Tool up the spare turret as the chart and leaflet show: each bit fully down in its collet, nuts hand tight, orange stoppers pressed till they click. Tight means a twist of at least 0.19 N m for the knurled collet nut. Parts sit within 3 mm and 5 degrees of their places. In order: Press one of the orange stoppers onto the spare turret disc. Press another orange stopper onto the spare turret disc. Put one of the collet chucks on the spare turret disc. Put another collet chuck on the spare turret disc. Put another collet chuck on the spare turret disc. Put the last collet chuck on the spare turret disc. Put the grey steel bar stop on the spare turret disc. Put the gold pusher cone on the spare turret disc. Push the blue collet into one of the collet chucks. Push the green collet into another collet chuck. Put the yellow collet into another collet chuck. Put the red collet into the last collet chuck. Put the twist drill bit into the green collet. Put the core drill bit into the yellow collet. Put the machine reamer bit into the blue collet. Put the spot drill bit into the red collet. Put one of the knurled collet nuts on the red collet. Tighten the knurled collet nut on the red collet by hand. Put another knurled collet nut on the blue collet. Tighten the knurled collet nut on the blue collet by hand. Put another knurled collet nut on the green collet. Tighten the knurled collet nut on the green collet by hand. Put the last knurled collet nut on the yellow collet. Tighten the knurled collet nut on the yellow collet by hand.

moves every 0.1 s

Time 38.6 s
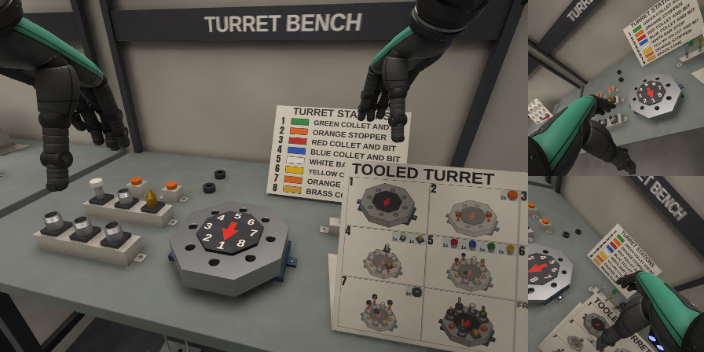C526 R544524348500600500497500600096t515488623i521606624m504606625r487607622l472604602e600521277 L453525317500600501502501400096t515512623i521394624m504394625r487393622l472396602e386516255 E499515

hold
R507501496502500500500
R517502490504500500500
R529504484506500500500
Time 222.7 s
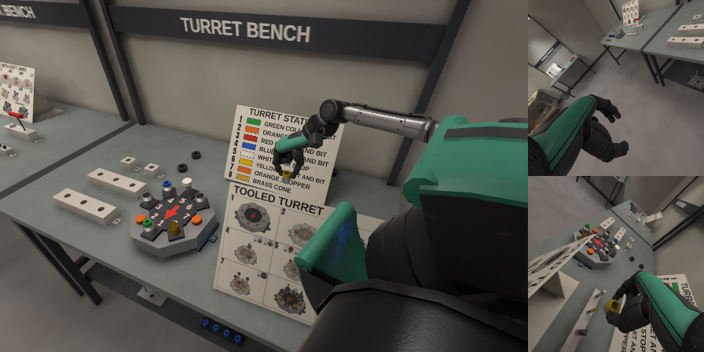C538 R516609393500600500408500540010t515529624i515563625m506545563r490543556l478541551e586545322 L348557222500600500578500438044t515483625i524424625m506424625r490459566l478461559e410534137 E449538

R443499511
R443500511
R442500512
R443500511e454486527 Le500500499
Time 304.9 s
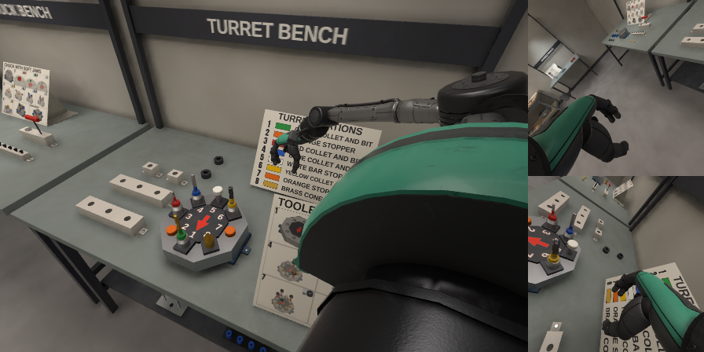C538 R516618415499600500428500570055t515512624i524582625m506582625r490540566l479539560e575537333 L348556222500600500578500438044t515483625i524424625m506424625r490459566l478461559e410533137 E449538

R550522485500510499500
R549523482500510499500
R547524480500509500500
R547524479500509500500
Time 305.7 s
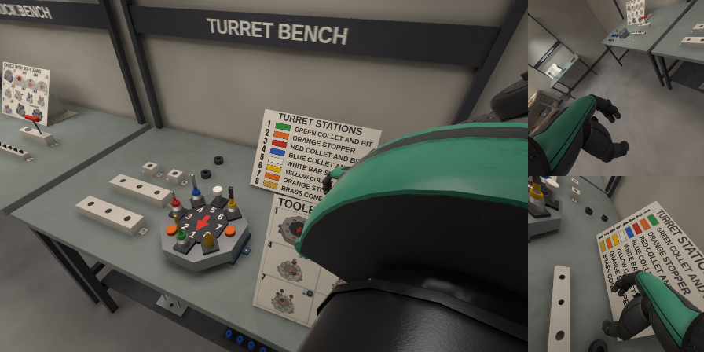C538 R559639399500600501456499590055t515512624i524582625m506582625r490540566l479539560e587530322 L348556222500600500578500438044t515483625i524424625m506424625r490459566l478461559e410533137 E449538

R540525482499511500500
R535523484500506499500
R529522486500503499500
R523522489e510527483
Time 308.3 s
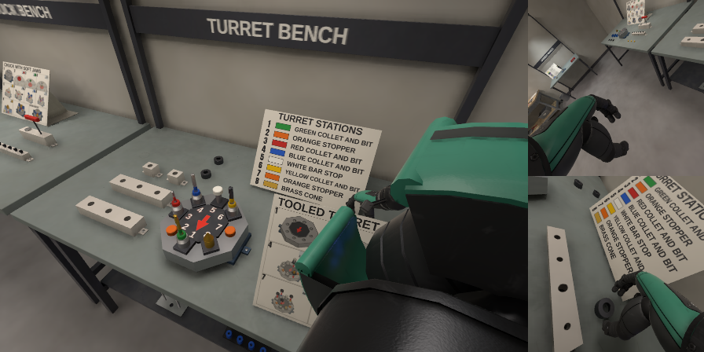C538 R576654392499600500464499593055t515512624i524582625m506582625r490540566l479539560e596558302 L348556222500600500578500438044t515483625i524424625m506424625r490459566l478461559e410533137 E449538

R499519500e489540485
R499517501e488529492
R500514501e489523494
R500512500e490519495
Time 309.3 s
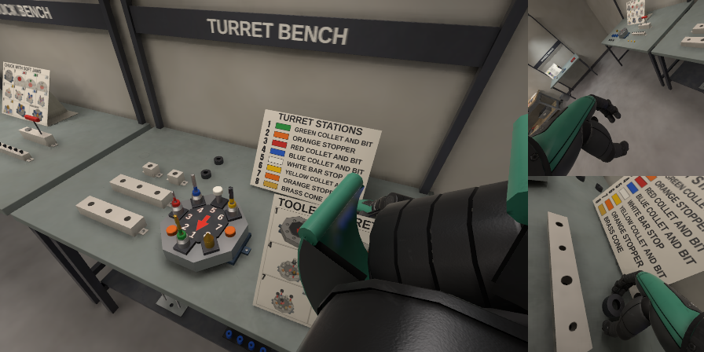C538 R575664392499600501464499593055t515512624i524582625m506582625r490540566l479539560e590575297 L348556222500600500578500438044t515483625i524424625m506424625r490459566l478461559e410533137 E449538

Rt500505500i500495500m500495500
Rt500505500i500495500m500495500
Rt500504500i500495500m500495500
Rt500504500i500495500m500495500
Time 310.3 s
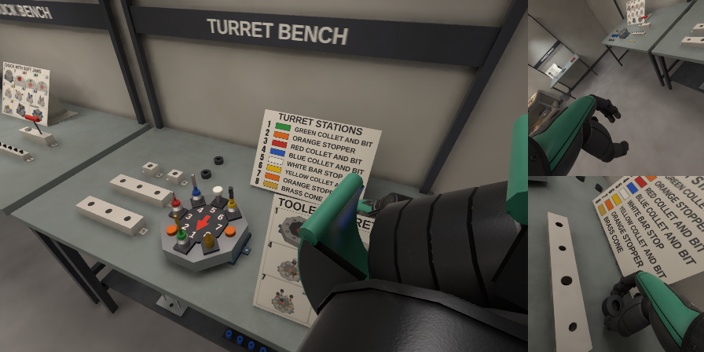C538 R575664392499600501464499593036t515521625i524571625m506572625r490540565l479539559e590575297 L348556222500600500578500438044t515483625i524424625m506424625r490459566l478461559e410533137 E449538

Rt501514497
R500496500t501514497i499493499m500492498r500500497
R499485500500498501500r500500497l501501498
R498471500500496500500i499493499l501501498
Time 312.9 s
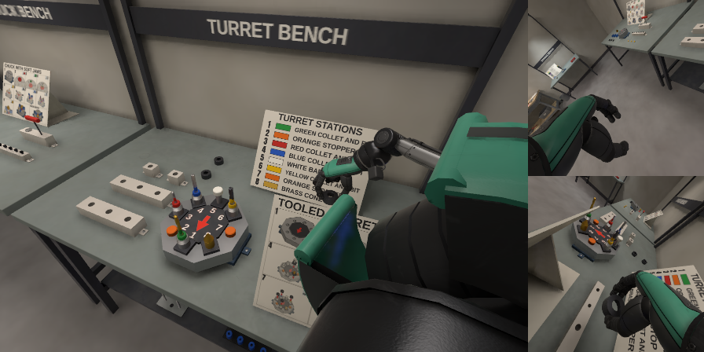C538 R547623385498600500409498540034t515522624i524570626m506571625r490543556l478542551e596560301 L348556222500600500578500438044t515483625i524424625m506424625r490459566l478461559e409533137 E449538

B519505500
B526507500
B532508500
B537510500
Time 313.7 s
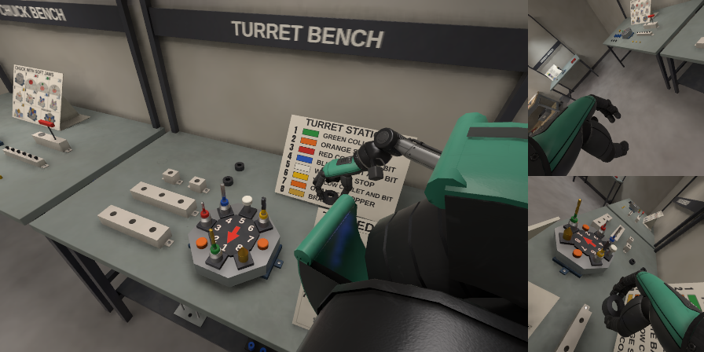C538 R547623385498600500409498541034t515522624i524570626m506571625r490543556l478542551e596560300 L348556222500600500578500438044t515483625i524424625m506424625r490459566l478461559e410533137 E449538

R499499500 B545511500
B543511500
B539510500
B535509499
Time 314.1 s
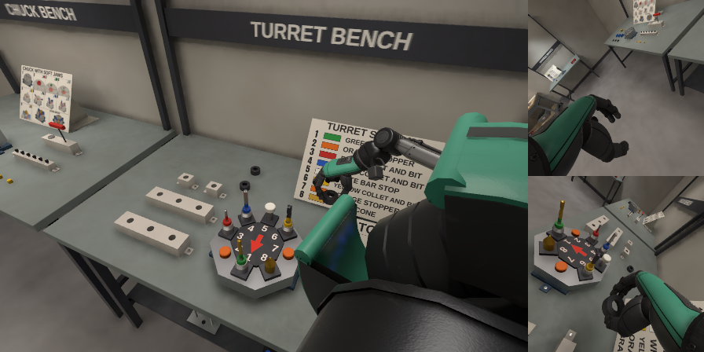C538 R547623385499600500409499541034t515522624i524570626m506571625r490543556l478542551e595560301 L348556222500600500578500438044t515483625i524424625m506424625r490459566l478461559e409533137 E449538

B529508499
B522506500
B515504500
B508502500
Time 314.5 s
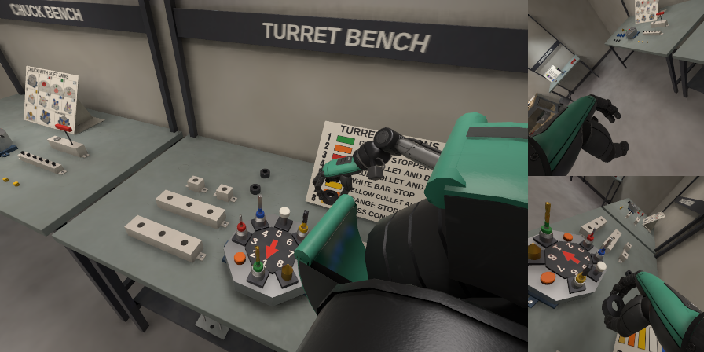C538 R547623385499600500409499540034t515522624i524570626m506571625r490543556l478542551e597560300 L348557222500600500578500438044t515483625i524424625m506424625r490459566l478461559e411533136 E449538

hold
hold
hold
hold
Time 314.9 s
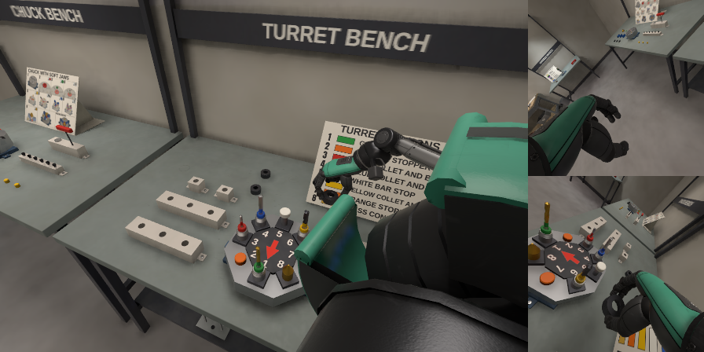C538 R547623385498600500409498541034t515522624i524570626m506571625r490543556l478542551e596560301 L348556222500600500578500438044t515483625i524424625m506424625r490459566l478461559e409533137 E449538

hold
hold
hold
hold
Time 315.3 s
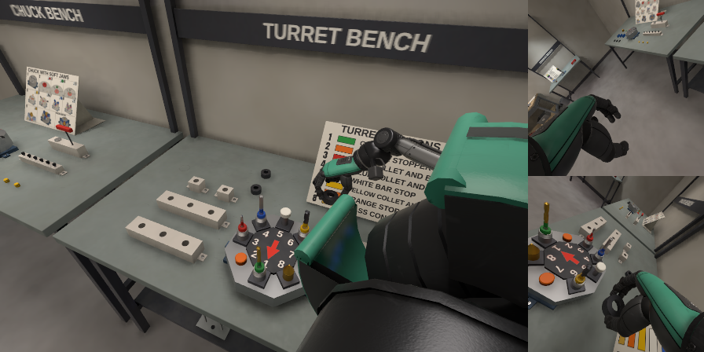C538 R547623385499600500409499541034t515522624i524570626m506571625r490543556l478542551e597560300 L348556222500600500578500438044t515483625i524424625m506424625r490459566l478461559e410533137 E449538

R501483499500495500500
R500466499500490500500t501519496m500490497
R497452498500486500500
R495447496500484500500
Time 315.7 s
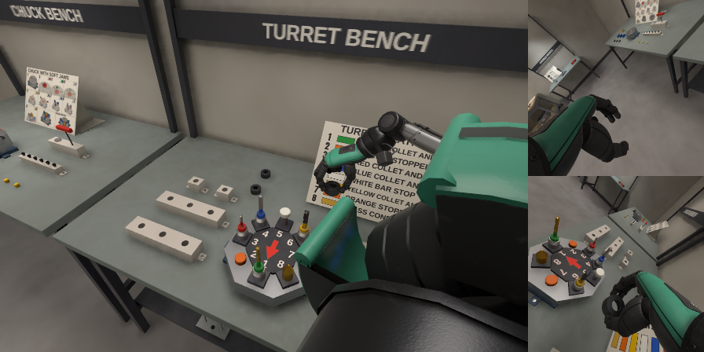C538 R547614385498600500405498532034t515522624i524570626m506571625r490543556l478542551e597557302 L348556222500600500578500438044t515483625i524424625m506424625r490459566l478461559e410533137 E449538

R492445491499482500500e498491510
R489448487499480500500e497492511
R488459485499480500500e496494511
R487472485500480500500
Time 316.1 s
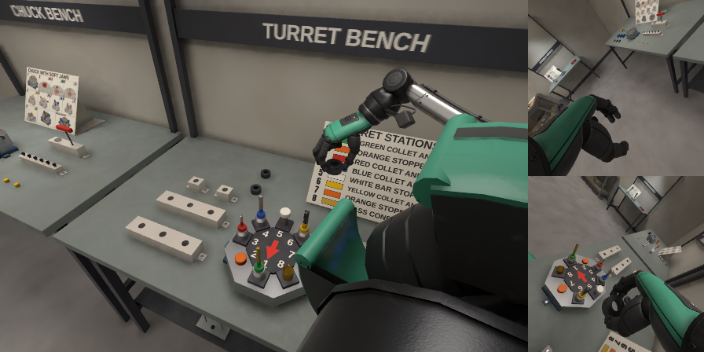C538 R544593381499600500400498506034t515521624i524570626m506571625r490543556l478542551e596553306 L348556222500600500578500438044t515483625i524424625m506424625r490459566l478461559e410533137 E449538

R487481484500480500500
R486486483499480500500
R485489481499480500500
R483493478500480500500
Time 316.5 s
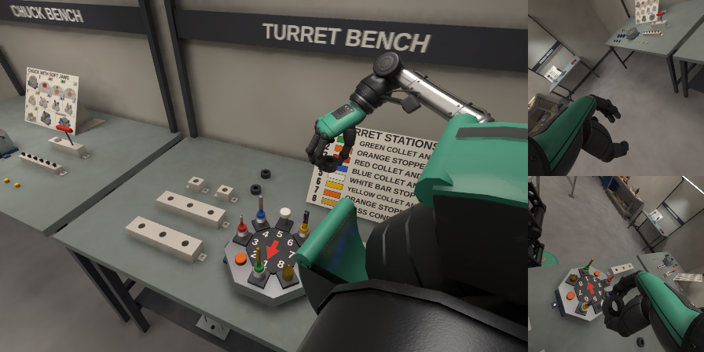C538 R537585373499600500403499474034t515521624i524570626m506571625r490543556l478542551e595551309 L348556222500600500578500438044t515483625i524424625m506424625r490459566l478461559e410533137 E449538

R481496476500480500500
R479498476499481500500
R477499479499481500500e493498512
R476499482500481500500
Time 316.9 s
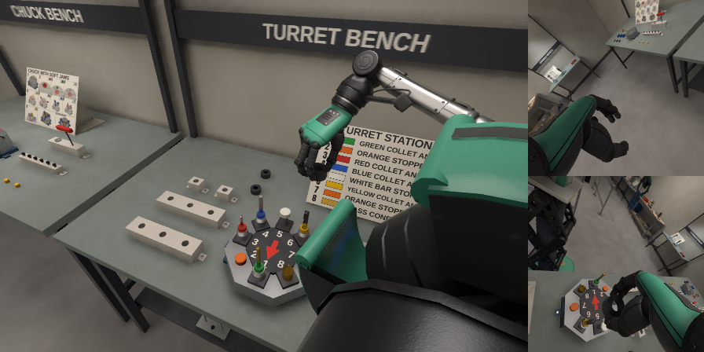C538 R529584363499600500414499448034t515521624i524570626m506571625r490543556l478542551e593550312 L348556222500600500578500438044t515483625i524424625m506424625r490459566l478461559e410533137 E449538

R476499485500480500500
R475500488500480500500
R474500492500481500500
R472499495499481500500
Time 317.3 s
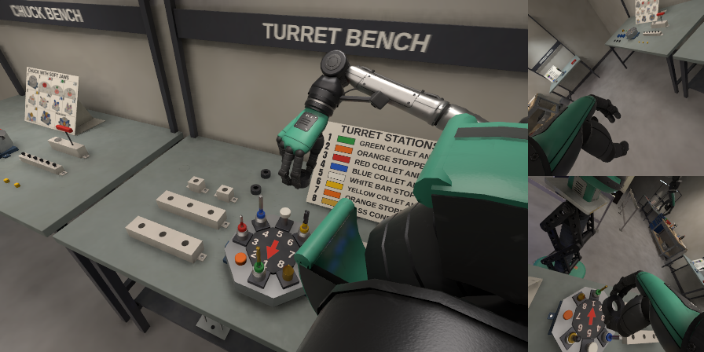C538 R518584358500600500433500426034t515521624i524570626m506571625r490543556l478542551e588546319 L348556222500600500578500438044t515483625i524424625m506424625r490459566l478461559e410533137 E449538

R472499499499481500500
R471499502500481500500
R470500505500480500500
R469500508500480500500
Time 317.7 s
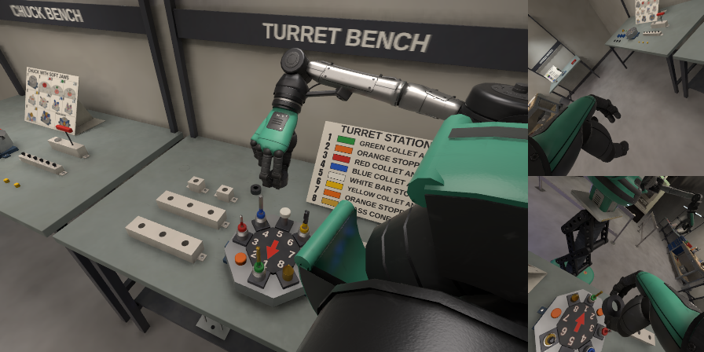C538 R506584358500600499456499410034t515521624i524570626m506571625r490543556l478542551e577538331 L348556222500600500578500438044t515483625i524424625m506424625r490459566l478461559e410533137 E449538

R470501510500481501500
R473503510501481501500
R477506509501481500500
R479509508501480500500e464488514
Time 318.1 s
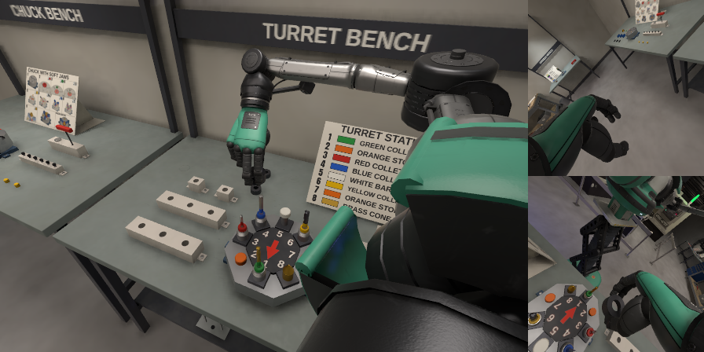C538 R495586362500600499483500401034t515521624i524570626m506571625r490543556l478542551e562531340 L348556222500600500578500438044t515483625i524424625m506424625r490459566l478461559e410533137 E449538

R481513507500480500500e465489511
R482518507500481500500
R482531507500481500500
R481543507501481501500
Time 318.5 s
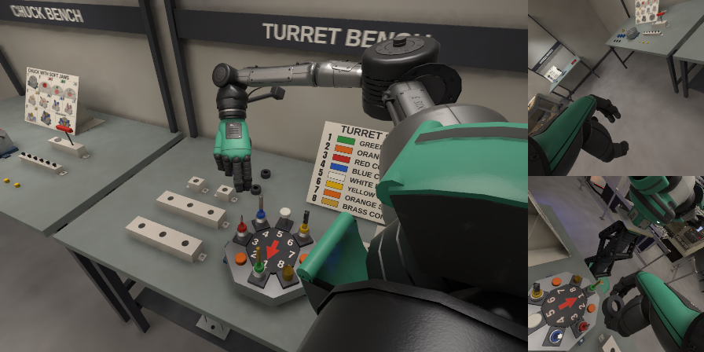C538 R487594366500600499511499401034t515521624i524570626m506571625r490543556l478542551e546529345 L348556222500600500578500438044t515483625i524424625m506424625r490459566l478461559e410533137 E449538

R486548505501482500500
R492546503501484500500e470512503
R497537501501489501500e479510502
R500525500501493501500
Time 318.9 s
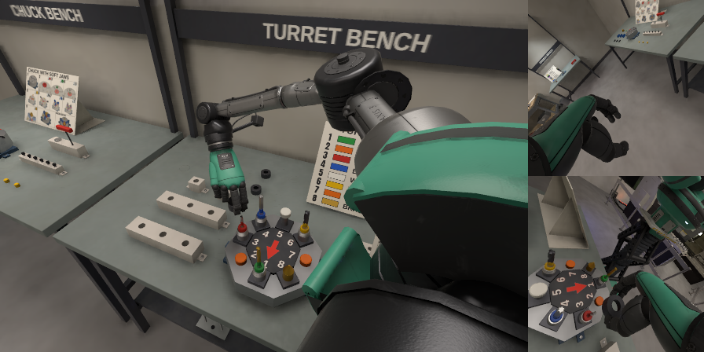C538 R483612367500600500532499405034t515521624i524570626m506571625r490543556l478542551e533534346 L348556222500600500578500438044t515483625i524424625m506424625r490459566l478461559e410533137 E449538

R501512500500496500500
hold
hold
hold
hold
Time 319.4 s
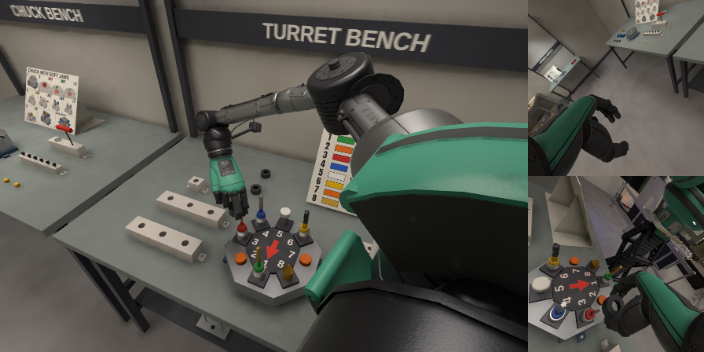C538 R482616367500600500536500407034t515521624i524570626m506571625r490543556l478542551e531535346 L348556222500600500578500438044t515483625i524424625m506424625r490459566l478461559e410533137 E449538

R504508504502500499500
R507516508
R506519507502500499500
R504517505501500499500
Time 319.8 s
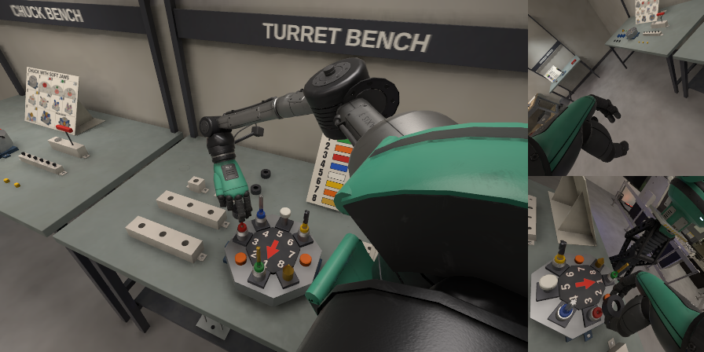C538 R484622370501600502536501407034t515521624i524570626m506571625r490543556l478542551e530538346 L348556222500600500578500438044t515483625i524424625m506424625r490459566l478461559e410533137 E449538

R502515502e496513500
R501514501e497511499
R500512500
R500512500
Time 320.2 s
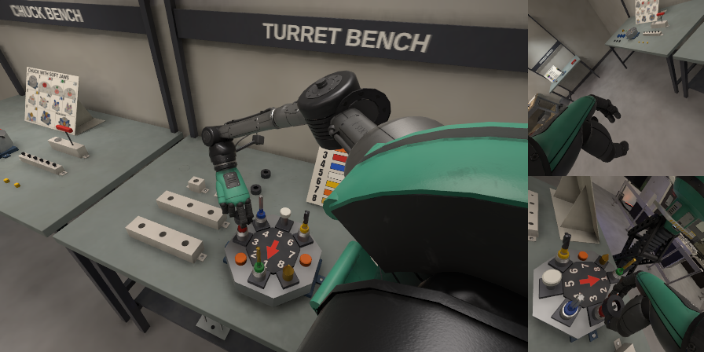C538 R485628370502600502536501407034t515521624i524570626m506571625r490543556l478542551e528542346 L348556222500600500578500438044t515483625i524424625m506424625r490459566l478461559e410533137 E449538

R500514499
R500517499
R500516500
R500513500
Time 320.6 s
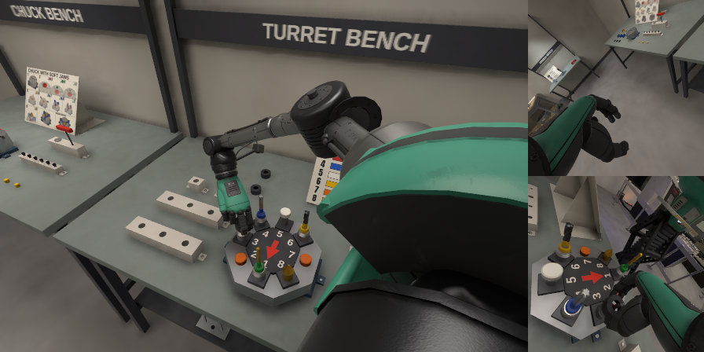C538 R485635370502600502536501407034t515521624i524570626m506571625r490543556l478542551e525546345 L348556222500600500578500438044t515483625i524424625m506424625r490459566l478461559e410533137 E449538

R500509500
R500506500
R500503500
hold
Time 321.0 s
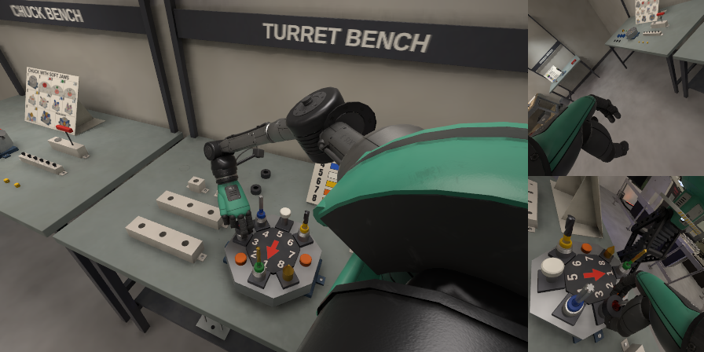C538 R485638370502600502536501407034t515521625i524569626m506571625r490543556l478542551e524548345 L348556222500600500578500438044t515483625i524424625m506424625r490459566l478461559e410533137 E449538

hold
hold
R500500499501509500500
R500500499501520500500
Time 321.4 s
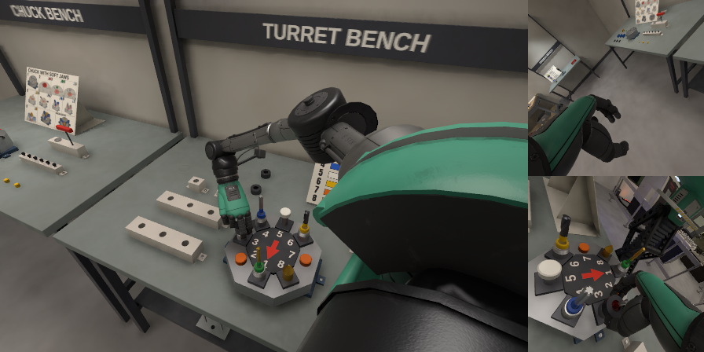C538 R485638370502600502532502405034t515521625i524569626m506571625r490543556l478542551e525548345 L348556222500600500578500438044t515483625i524424625m506424625r490459566l478461559e410533137 E449538

R500500499500536500500e519498502
R500501499500548501500
R500501499501555501500
R500501499501556501500e548491498
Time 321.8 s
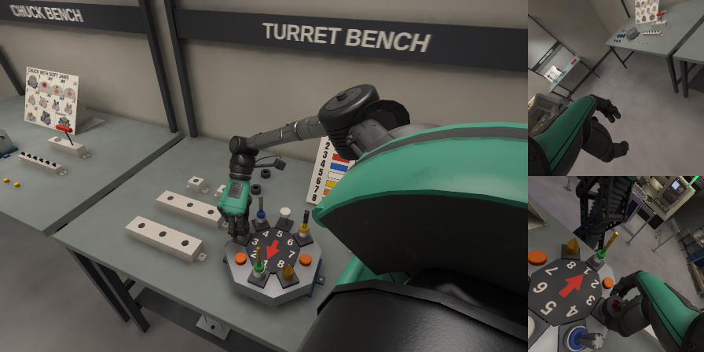C538 R484638370503600501461502408034t514521625i524569625m506570625r490543556l478542551e537546345 L348556222500600500578500438044t515483625i524424625m506424625r490459566l478461559e410533137 E449538

R500501499500556501500t503520495m500491497
R500501499500556501500
R500501499500556501500
R500501499501554501500
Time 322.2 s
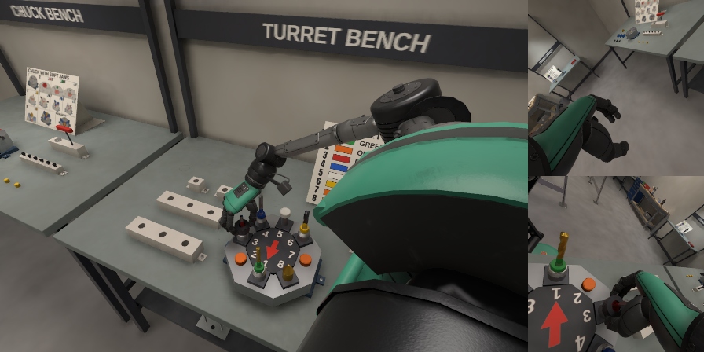C538 R484638370503600498407502464034t514521624i524568625m506570625r490543556l478542551e557543342 L348556222500600500578500438044t515483625i524424625m506424625r490459566l478461559e410533137 E449538

R500501499501544501500
R500501499501533501500
R500501499500527500500
R500501499500525500500t505520495
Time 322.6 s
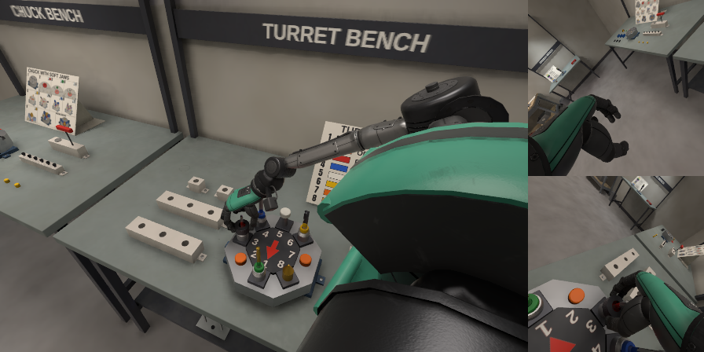C538 R484638370501600497401501512034t514521624i524569625m506571625r490543556l478542551e567541338 L348556222500600500578500438044t515483625i524424625m506424625r490459566l478461559e410533137 E449538

R500501499501524500500
R500501499501522500500
R500501499500521500500
R500501499500521500500
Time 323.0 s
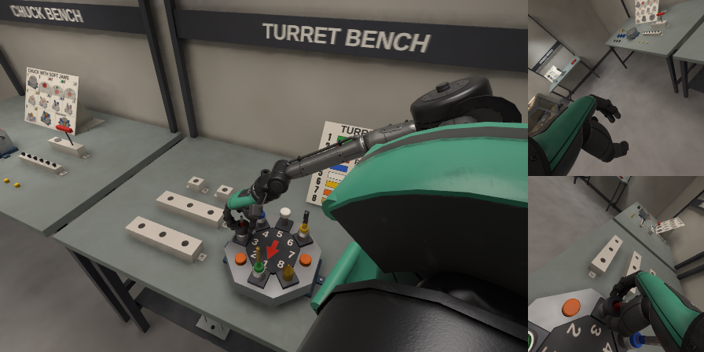C538 R484638370499600497408501539034t514521624i524569625m506571625r490543556l478542551e569540336 L348556222500600500578500438044t515483625i524424625m506424625r490459566l478461559e410533137 E449538

R499501499500522499500
R499501499501524499500
R499501499501530500500
R499500499501536500500
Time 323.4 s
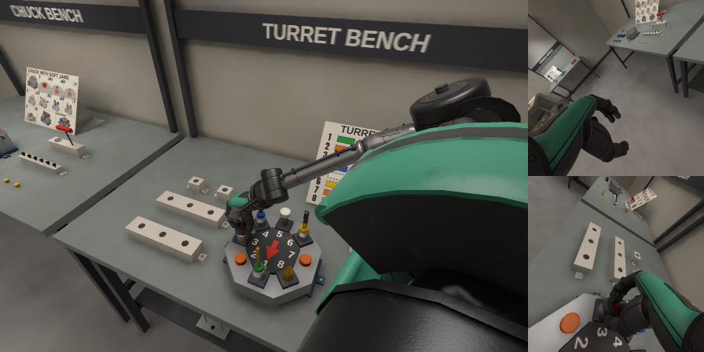C538 R484638370498600497433501574034t514521624i524569626m506571625r490543556l478542551e569541336 L348556222500600500578500438044t515483625i524424625m506424625r490459566l478461559e410533137 E449538

R499500500501542500500
R498500500501549500500e478511510
R498500500501554500500
R498500501501556500500
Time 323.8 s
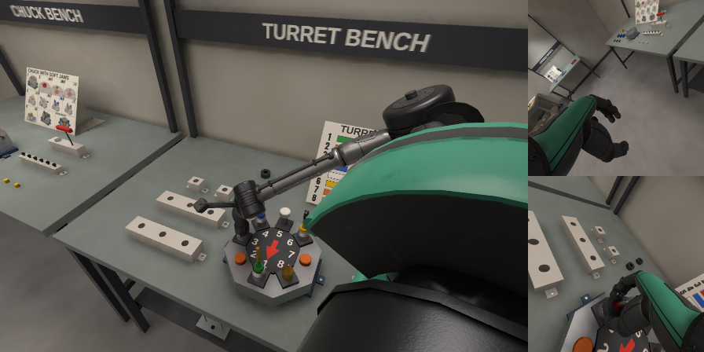C538 R484638370497600498487501599034t515521624i524569626m506571625r490543556l478542551e561544340 L348556222500600500578500438044t515483625i524424625m506424625r490459566l478461559e410533137 E449538

R498500501500556500500e456512513
R499499501500556499500
R499499501500556499500
R499500500500556499500
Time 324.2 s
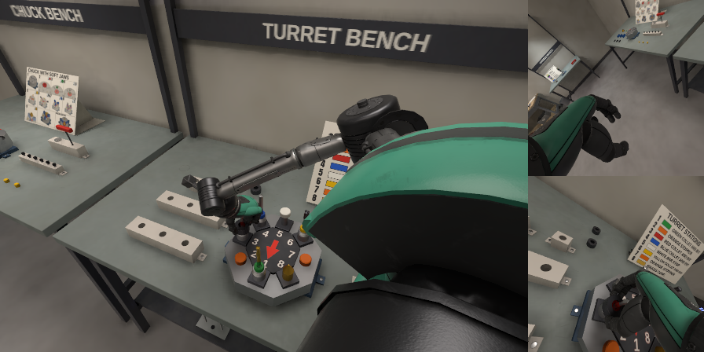C538 R484638371496600501563502578034t515521624i524569626m506571625r490543556l478542551e545550344 L348556222500600500578500438044t515483625i524424625m506424625r490459566l478461559e410533137 E449538

R499500500500551499500e465511501
R499499500500541499500
R499499500500527500500t505519496i498490497
R499500500500513500500
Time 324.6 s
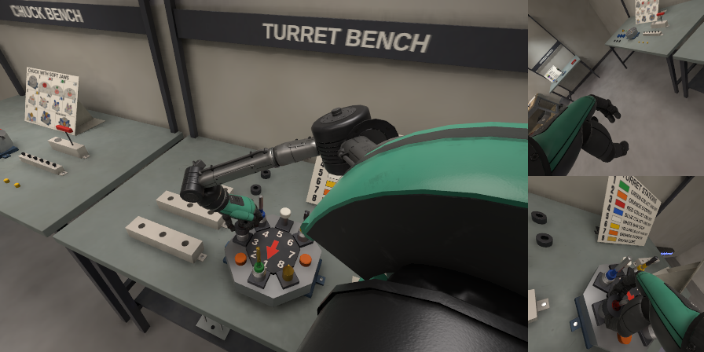C538 R484638371498600503596501529034t515522624i524569626m506571625r490543556l478542551e534554344 L348556222500600500578500438044t515483625i524424625m506424625r490459566l478461559e410533137 E449538

hold
hold
hold
R499500501500498500500t501510498i499494499m500495499
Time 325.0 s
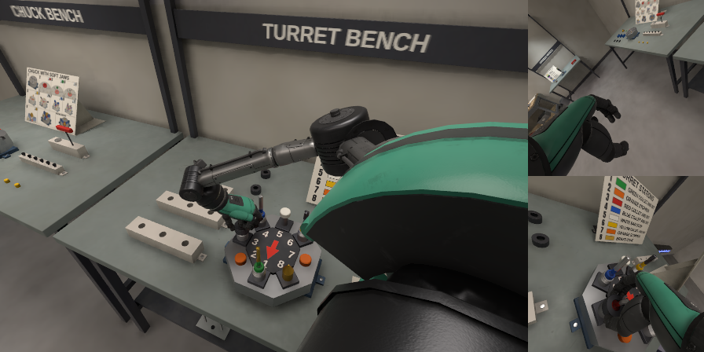C538 R484638371498600503597501526034t517522624i524570625m506571625r490543556l478542551e534554344 L348556222500600500578500438044t515483625i524424625m506424625r490459566l478461559e410533137 E449538

R499500500500495500500t500501500i500499500m500499500
R499500500500490500500t500499500i500501500m500501500
R499500501500482500500t500498500i500501500m500502500
R499500501500467500500t500498500i500502500m500502500
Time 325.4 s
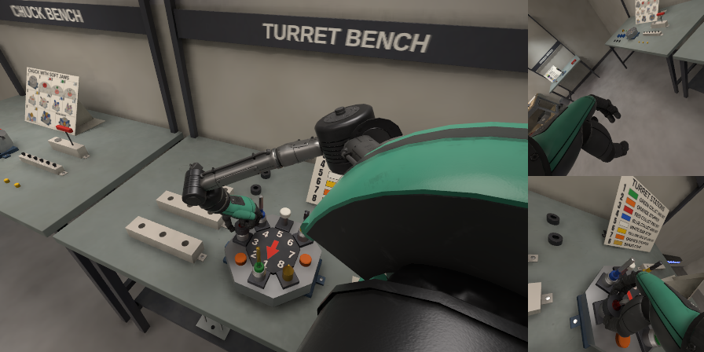C538 R484638371498600502592501540038t517520624i524572626m506573625r490543556l478542551e536553344 L348556222500600500578500438044t515483625i524424625m506424625r490459566l478461559e410533137 E449538

R499500500500453500500t500497500i500502500m500502500
R499499499500445500500i500503500m500502500e534484499
R500499499500444499500
R500499499500444499500t499499500i500502500r500499502l500499501
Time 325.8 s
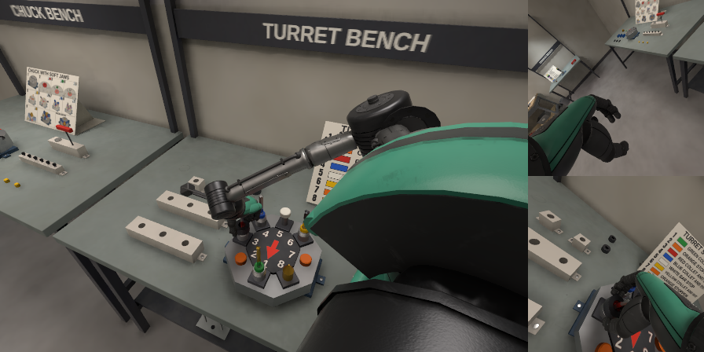C538 R483638371497600500541501591043t517517624i524575626m506576626r490543556l478542551e549548344 L348556222500600500578500438044t515483625i524424625m506424625r490459566l478461559e410533137 E449538

R500500499500444500500t499500500r500497503l501497503
R501500499499444500500r500498507l500499504
R501500498499445500500t499500500r500500505l501499503
R502500499500450501500r500500504l501500505
